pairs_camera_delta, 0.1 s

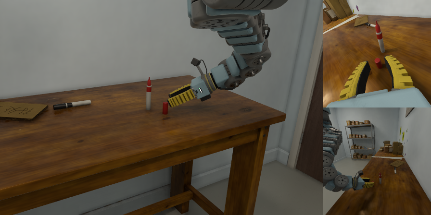R 33 -26 1082, -89 40 24, 10 -35 93, 42. Camera 414, 4 -93 -36

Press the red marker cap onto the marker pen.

position x=-12 y=+18 z=+8 rotation rx=+0.2 ry=+0.1 rz=+0.0 grip=-1
